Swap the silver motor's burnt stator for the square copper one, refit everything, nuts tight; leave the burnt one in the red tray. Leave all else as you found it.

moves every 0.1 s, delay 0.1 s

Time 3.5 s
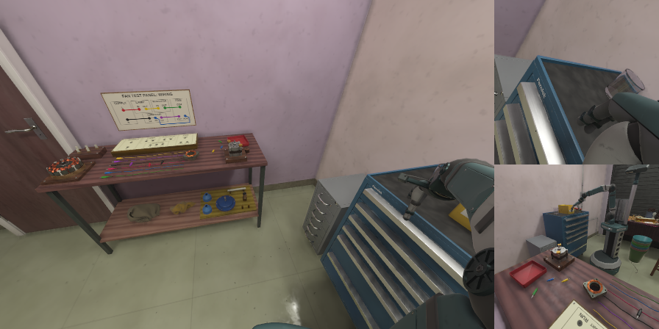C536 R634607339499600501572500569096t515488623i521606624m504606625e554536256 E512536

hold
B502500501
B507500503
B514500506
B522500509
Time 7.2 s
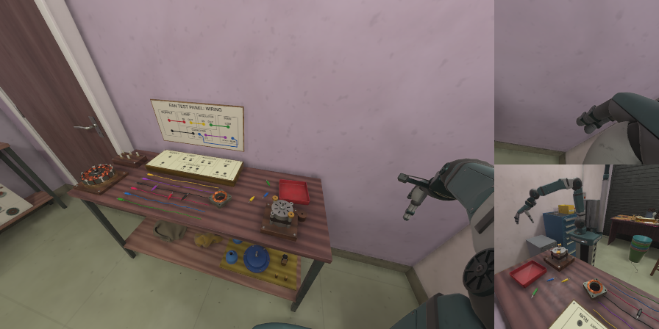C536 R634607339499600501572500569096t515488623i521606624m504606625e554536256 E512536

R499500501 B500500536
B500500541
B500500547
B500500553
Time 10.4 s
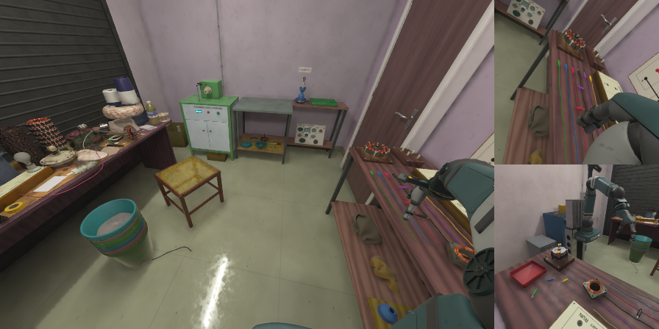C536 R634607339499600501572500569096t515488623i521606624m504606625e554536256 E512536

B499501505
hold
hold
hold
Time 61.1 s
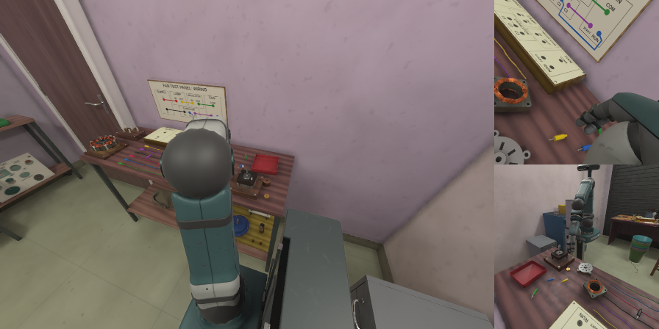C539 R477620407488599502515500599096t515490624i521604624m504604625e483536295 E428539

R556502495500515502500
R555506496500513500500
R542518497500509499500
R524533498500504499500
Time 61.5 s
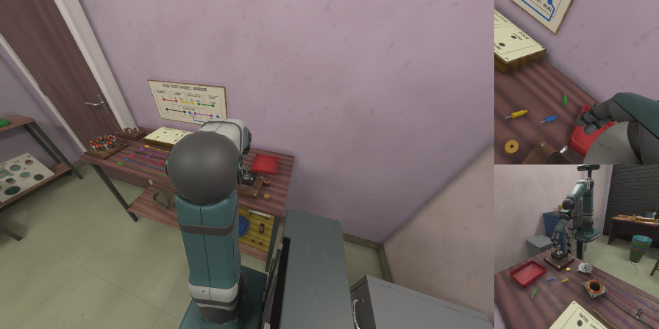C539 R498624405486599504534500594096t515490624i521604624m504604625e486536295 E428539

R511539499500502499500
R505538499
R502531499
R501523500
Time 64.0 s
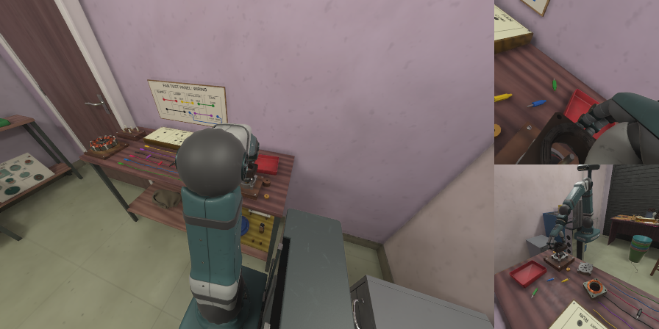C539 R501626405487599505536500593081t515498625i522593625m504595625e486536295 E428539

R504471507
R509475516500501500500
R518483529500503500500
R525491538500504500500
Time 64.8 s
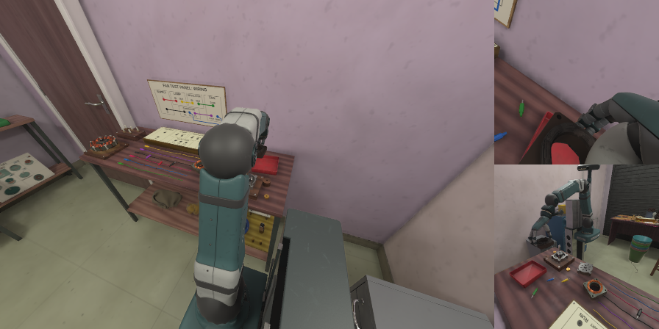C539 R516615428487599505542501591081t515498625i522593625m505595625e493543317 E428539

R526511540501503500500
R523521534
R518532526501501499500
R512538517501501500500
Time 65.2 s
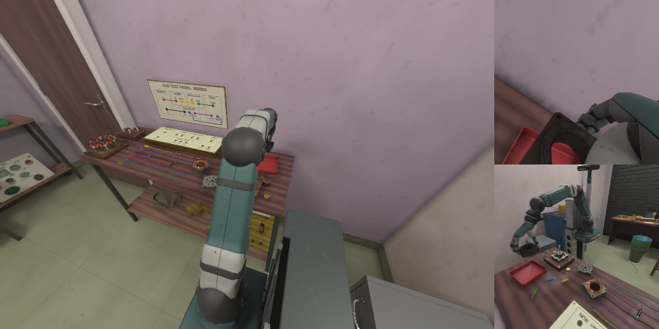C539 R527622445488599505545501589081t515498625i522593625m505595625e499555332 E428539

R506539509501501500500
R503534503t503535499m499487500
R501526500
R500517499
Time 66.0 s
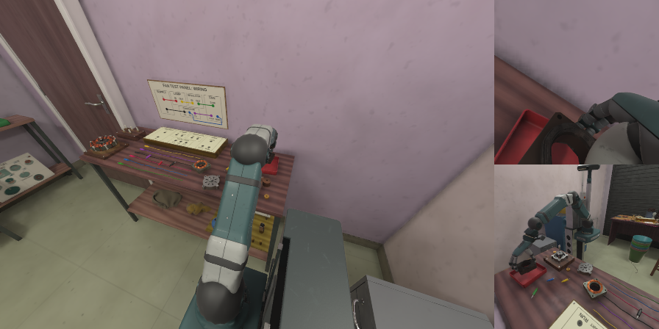C539 R529643448488599506546500589081t516498625i521593625m504594626e501561338 E428539

hold
hold
R500496499
hold
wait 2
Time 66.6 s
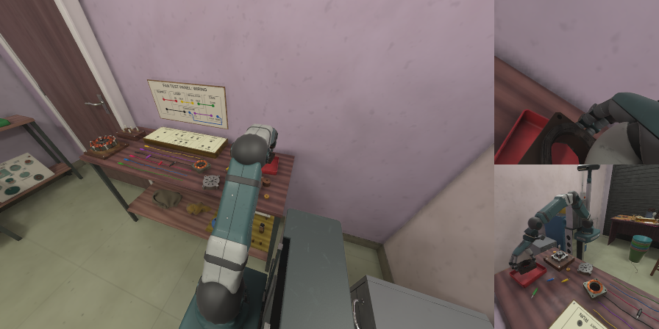C539 R529643448488599506546500589081t516498625i521593625m504594626e501560338 E428539

R501506499
R502514497
R502519497
R501518499
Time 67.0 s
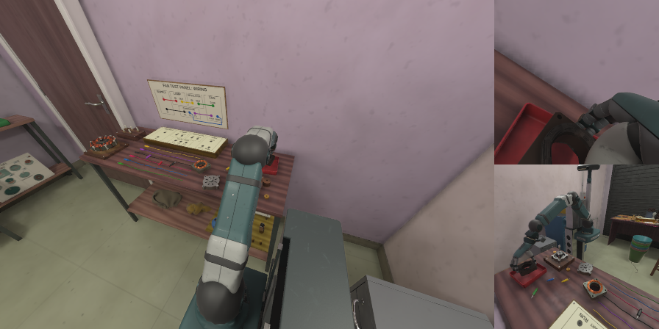C539 R530649448488599506546500589081t516498625i521593625m504594626e502562339 E428539

R500514499
R500509499
R500503499
hold
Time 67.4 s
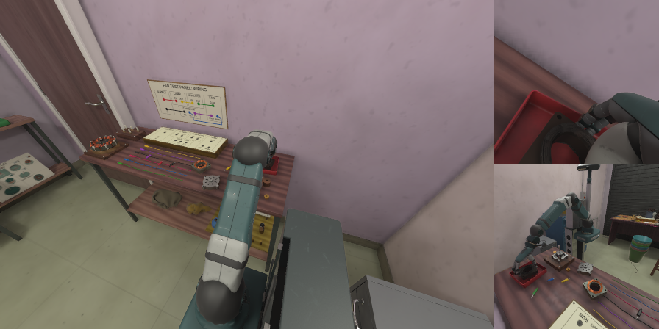C539 R530653448488599506546500589081t516498625i521593625m504594626e503564341 E428539

hold
R499502500t500518501i500488501m500494500
Rt500499500i500499500m500499500
Rt500498500i500502500m500502500
Rt500496500i500504500m500504500
Rt500495499i500507500m500508500
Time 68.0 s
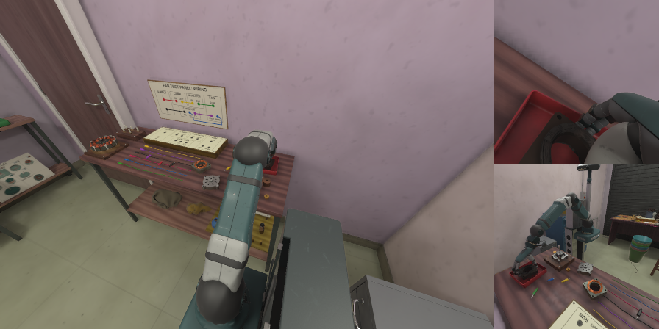C539 R530654448488599506546500589086t516495624i521595625m504596626e502564341 E428539

R500500500t500495499i500507500
Rt500498500
hold
R500493500
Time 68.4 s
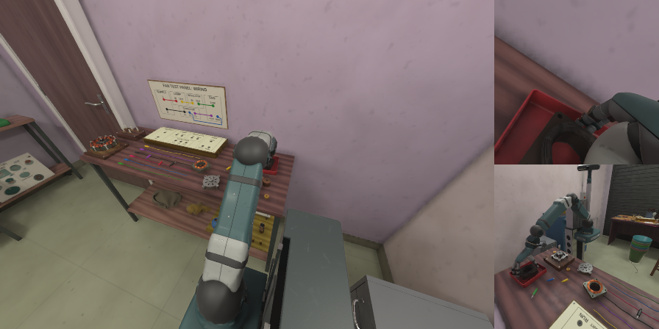C539 R530654448488599506546500589096t515490624i522603625m504603626e503564341 E428539

R500482500
R500469499
R500458499
R501452498500501500500
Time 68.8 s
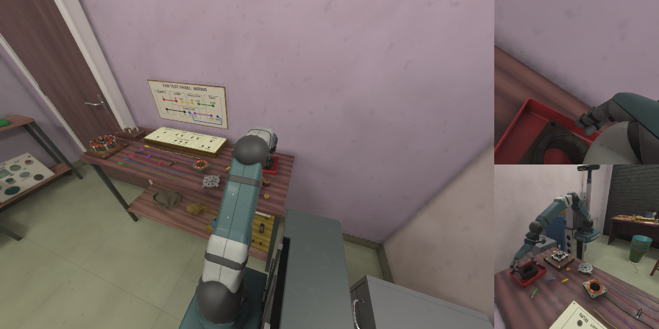C539 R530644448488599506546500589096t516491624i521603625m504603626e501560338 E428539

R503451496
R508455488500502500500
R515462477500504500500
R521473468500505500500
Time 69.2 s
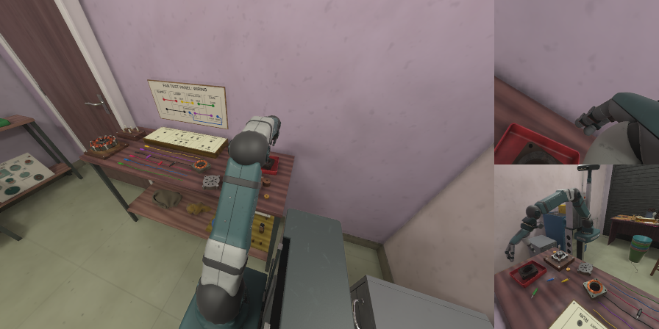C539 R532624444488599507548500588096t516491624i521603625m504603626e501552329 E428539

R525486462499506500500
R528495459499507500500
R529499458500508500500
R529500457500508500500
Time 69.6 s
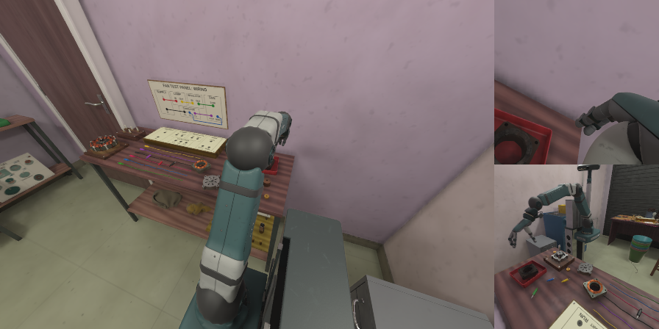C539 R543618427489599508557500582096t516491624i521603625m504603626e501545317 E428539

R528500457499508500500
R528500459499508500500
R526500462500507500500
R523500467499507500500
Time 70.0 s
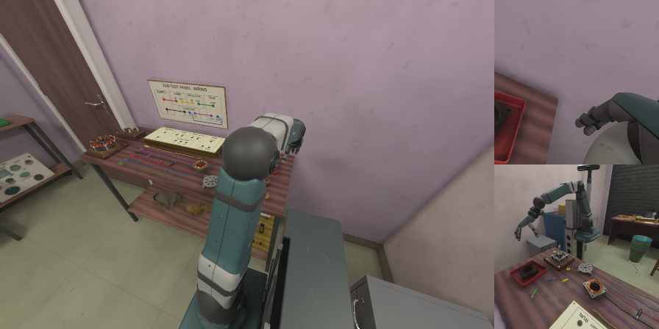C539 R556618407490599510567499574096t516491624i521603625m504603626e500540306 E428539

R519500473499505500500
R513500482500504500500
R506500492
hold
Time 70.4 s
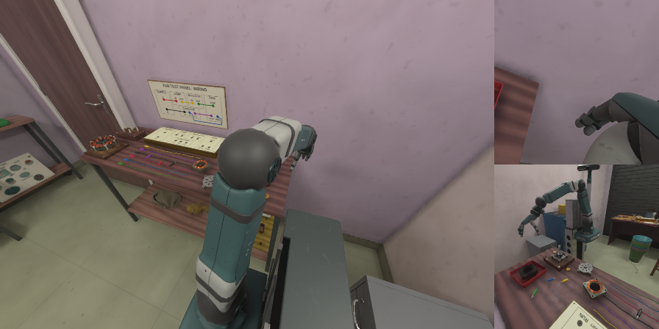C539 R561618399490599511572500569096t516491624i521603625m504603626e499539302 E428539

hold
hold
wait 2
R501500500
hold
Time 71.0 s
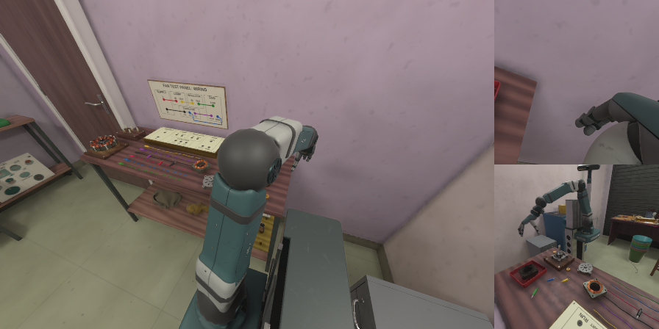C539 R561618399490599510572500570096t516491624i521603625m504603626e500539302 E428539

hold
hold
B502500500
B507500500
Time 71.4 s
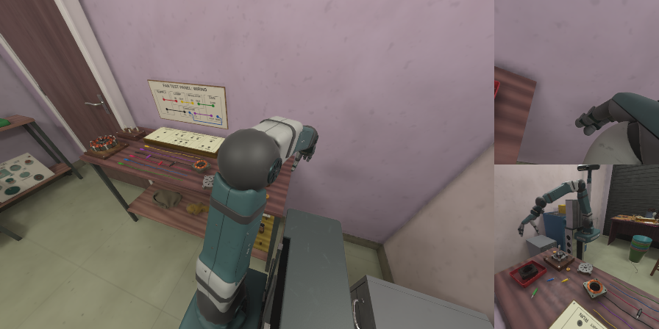C539 R561618399490599510572500570096t516491624i521603625m504603626e499539302 E428539

B515500500
B523500500
B530500500
B537500500
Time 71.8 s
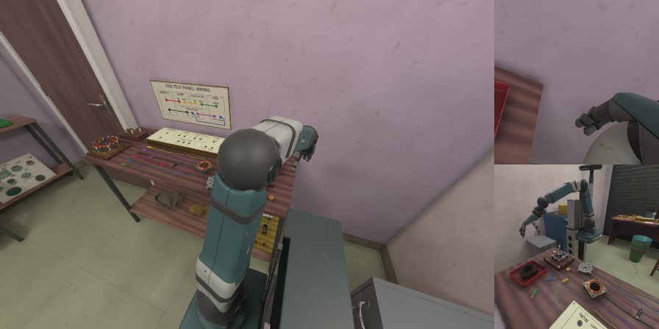C539 R561618399490599510572500570096t516491624i521603625m504603626e499539302 E428539

B544500500
B550500501
B556500501
B560500500
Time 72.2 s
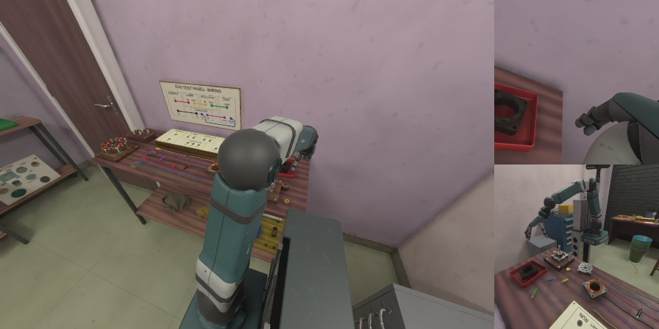C539 R561618399490599510572500570096t516491624i521603625m504603626e499539302 E428539

B563500500
B566500500
B569500500
B570500500
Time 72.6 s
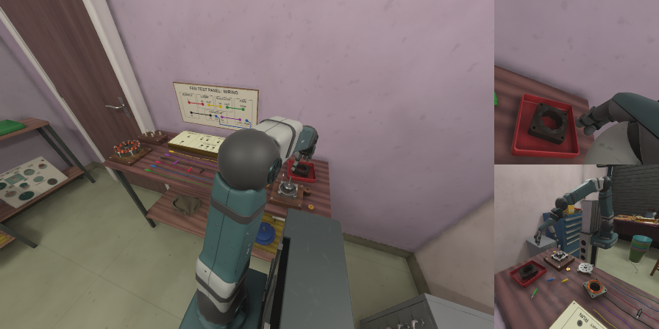C539 R561618399490599510572500570096t516491624i521603625m504603626e499539302 E428539

B570500500
B570500500
B568500500
B565500501
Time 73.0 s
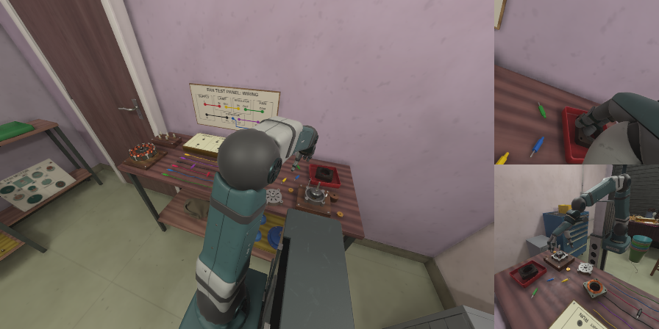C539 R561618399490599510572500569096t516491624i521603625m504603626e500539302 E428539

B562500501
B558500500
B554500500
B548500500
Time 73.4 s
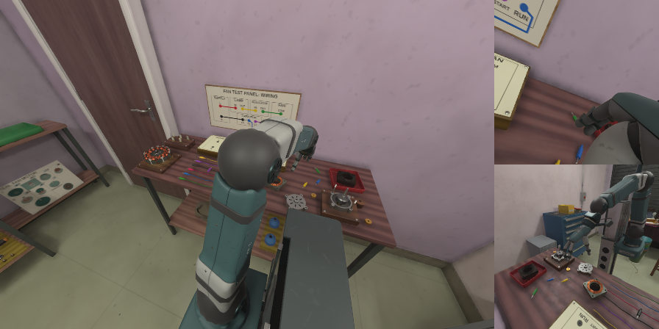C539 R561618399490599510572500569096t516491624i521603625m504603626e500539302 E428539

B542500500
B535500500
B528500500
B520500500
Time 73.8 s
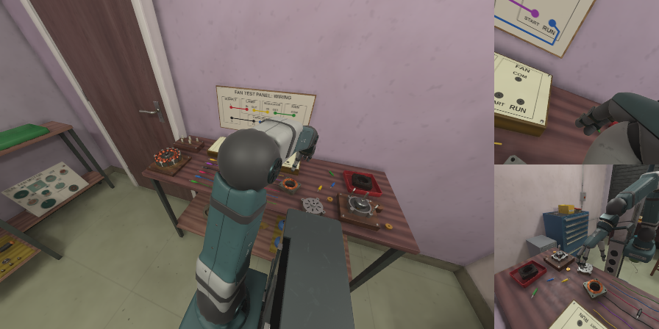C539 R562618399490599510572500569096t516491624i521603625m504603626e500539302 E428539

B512500500
hold
hold
hold
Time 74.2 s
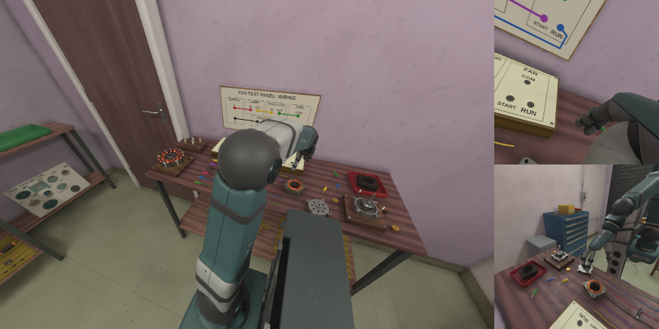C539 R561618399490599510572500569096t516491624i521603625m504603626e499539302 E428539

hold
hold
R500511500t500497499i500503499m500503500
R500523500
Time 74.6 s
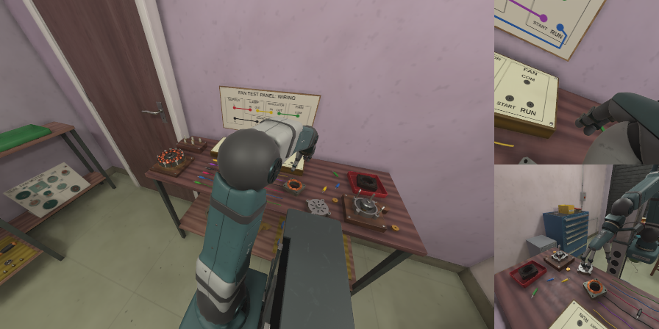C539 R561620399490599510572500570096t515490624i521603625m504604626e500539303 E428539

R500534500
R501541500
R501540500
R500536500
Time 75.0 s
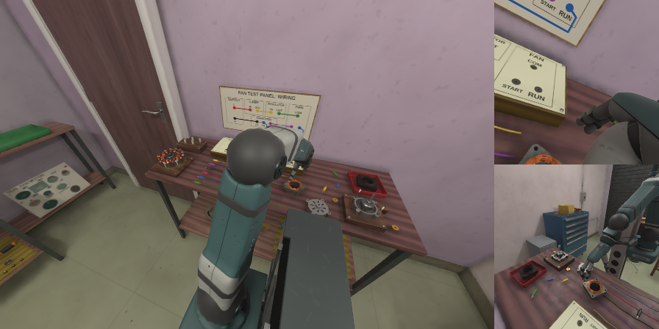C539 R561636399490599510572500570096t515488623i522605624m504606626e504542308 E428539

R500529499
R500522499
R500512500
hold
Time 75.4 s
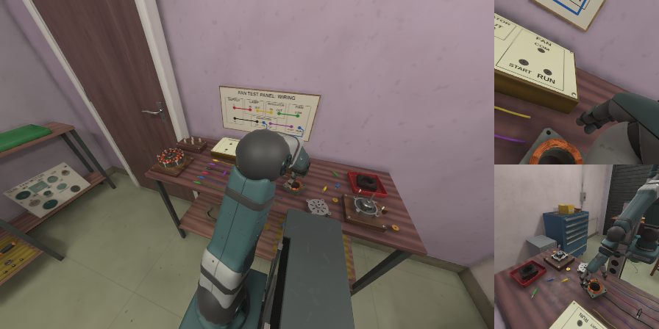C539 R561646399490599510572500569096t515488623i522605624m504606626e506544312 E428539

hold
hold
R500509500
R500518500
R500519501
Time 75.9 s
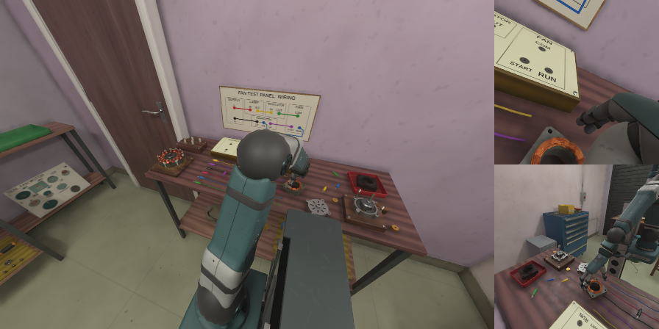C539 R561649399490599510572500569096t515488623i522605624m504606626e508545314 E428539

R500515500
R500509500
hold
hold
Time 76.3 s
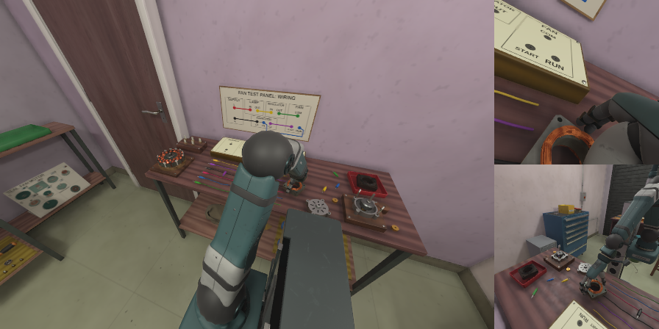C539 R561655399490599510572500570096t515488623i522605624m504606626e509547316 E428539

hold
Rt500515501i500488501m500489499
hold
Rt500509501i500488500m500489500
Rt500504501i499499501m500501501
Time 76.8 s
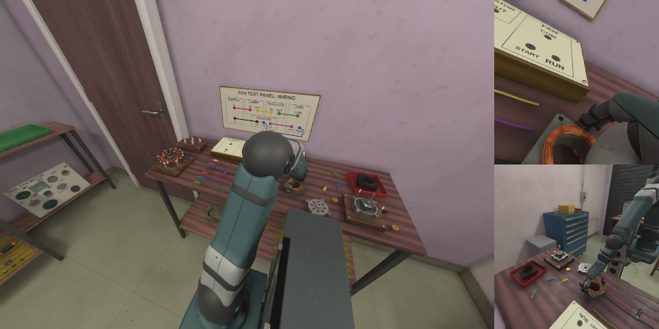C539 R561654399490599510572500570084t515498624i522596625m504597625e509547316 E428539

Rt500517502i499491502m500498501
Rt501532500i499483502m500494500
R500494500t501533500i499479502m500490500
R500483500t502533498i499476501m500488500
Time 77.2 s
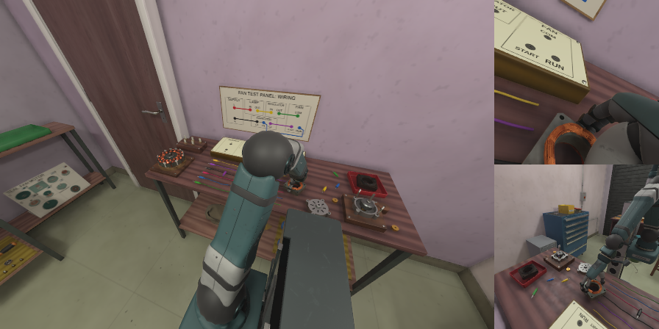C539 R561654399490599510572500570081t515501625i521596626m504597626e509546315 E428539

R500468500
R500453499i500476500
R499446500m501488499
R497444500500499500500
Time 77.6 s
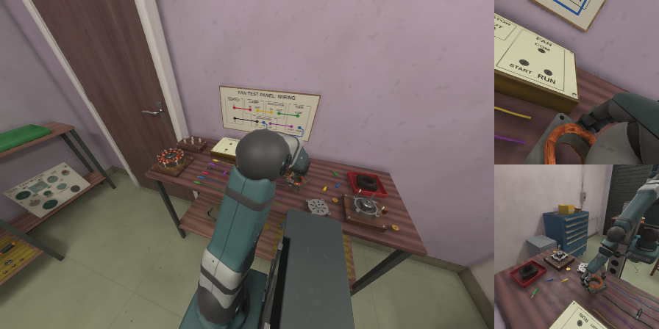C539 R561639399490599510572500569081t515501625i521595626m504597626e504542308 E428539

R489448500499498500500
R477452501500496500500
R464464502500493500500
R454480502500491500500
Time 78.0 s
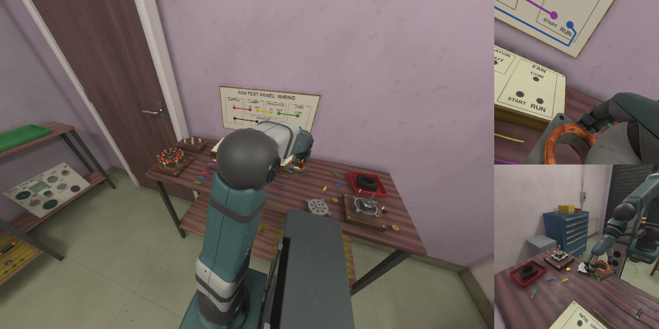C539 R554618400490599510569500573081t515500625i521595626m504596626e496537300 E428539

R448492503500490500500
R446497504500490500500
R445498504500489501500
R444499504500489501500
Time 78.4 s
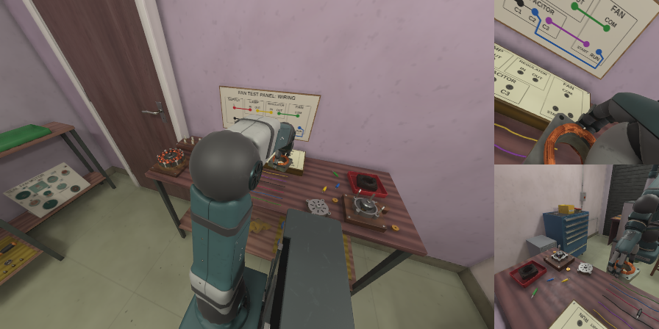C539 R532615401489599508557500582081t515500625i522595626m504596626e489536293 E428539

R445499503500489500500
R448498503500489500500
R455498503500490500500
R463499503500492501500
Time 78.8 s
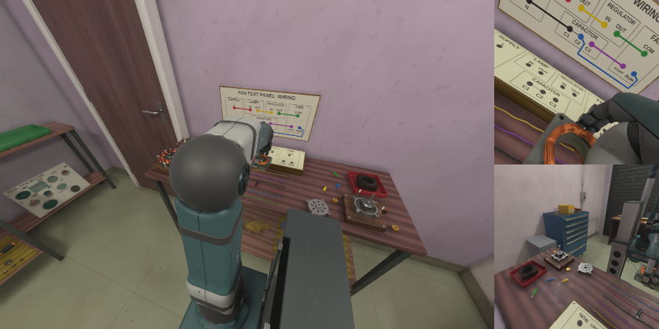C539 R510615402488599506542500591081t515500625i522595626m504596626e486535290 E428539

R475499502500495501500
R488499501
hold
Rt503534498m499489500
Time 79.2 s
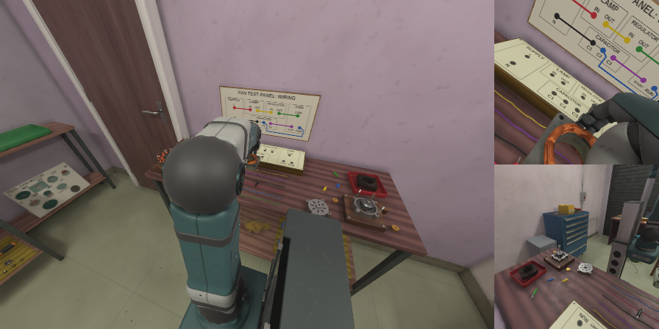C539 R502615403487599505537500593081t515500625i522595626m504596625e485535290 E428539

hold
hold
hold
B496500500
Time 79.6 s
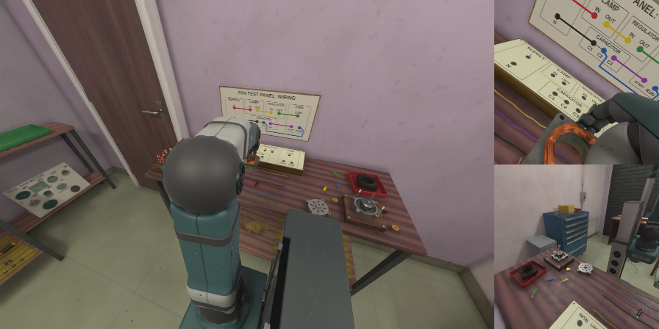C539 R501615403487599505537500593081t516500625i521595626m503596626e485535290 E428539

B489500500
B480500500
B472500500
B465500500
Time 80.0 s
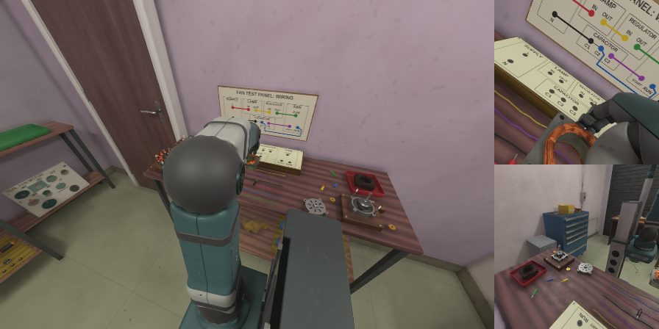C539 R502615403487599505537500593081t516500625i521595626m503596626e487535289 E428539

B459500500
B452500500
B447500500
B442500500
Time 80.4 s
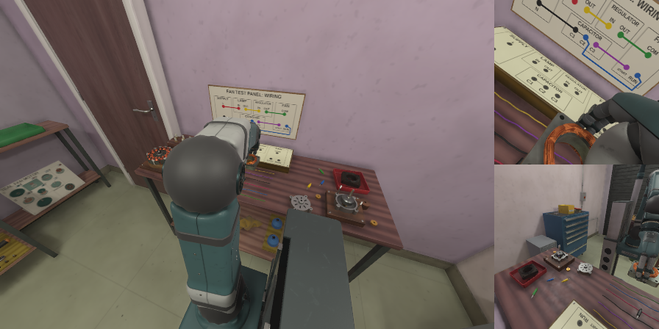C539 R502615403487599505537500593081t516500625i521595626m503596626e488535289 E428539

B437500500
B434500499
B432500499
Rt501534498 B430500500
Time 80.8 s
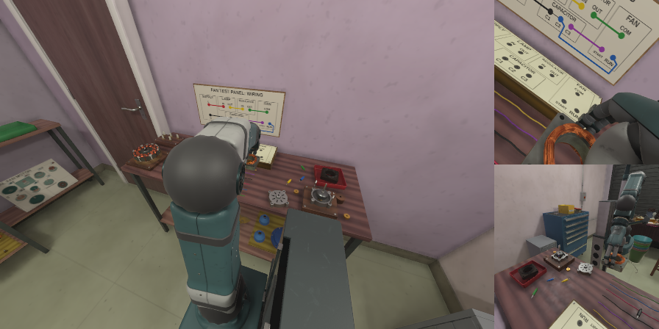C539 R501615403487599505537500593081t516500625i521595626m503596626e489535289 E428539

B430500500
B431500500
B432500500
B434500500
